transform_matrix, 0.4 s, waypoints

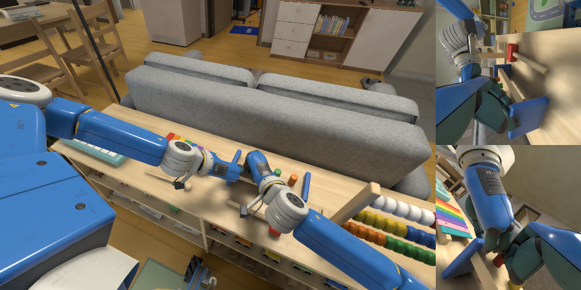R 506 73 98, 52 33 -79, 67 42 61, 0, tips 21 44 81, 17 50 125, 7 43 74. L 482 113 86, 72 -5 -69, 6 100 -1, 12, tips 15 -25 125, 21 -52 125, 4 -51 125. Camera 129 28 587, 63 25 -73, 37 -93 0
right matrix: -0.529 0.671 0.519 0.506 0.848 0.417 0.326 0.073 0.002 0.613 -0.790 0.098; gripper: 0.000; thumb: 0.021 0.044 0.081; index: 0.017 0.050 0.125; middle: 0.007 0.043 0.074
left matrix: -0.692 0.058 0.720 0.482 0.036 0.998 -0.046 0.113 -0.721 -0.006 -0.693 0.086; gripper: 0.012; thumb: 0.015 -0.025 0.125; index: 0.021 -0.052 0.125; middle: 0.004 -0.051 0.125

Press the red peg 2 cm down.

right matrix: -0.516 0.684 0.516 0.509 0.857 0.413 0.309 0.070 -0.002 0.602 -0.799 0.122; index: 0.017 0.048 0.124
left matrix: -0.705 0.051 0.707 0.483 0.037 0.999 -0.036 0.117 -0.708 0.000 -0.706 0.076; gripper: 0.000; thumb: 0.016 -0.038 0.122; index: 0.021 -0.046 0.123; middle: 0.004 -0.047 0.124
